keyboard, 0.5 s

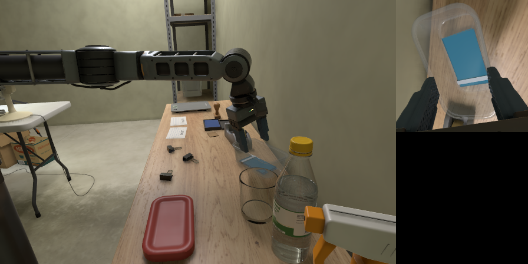R 145 277 611, 25 96 10, -88 27 -40, 62. Camera 361, -2 36 93, 100 5 0

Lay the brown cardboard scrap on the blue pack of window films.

> a12 r24 w26 k3 q4
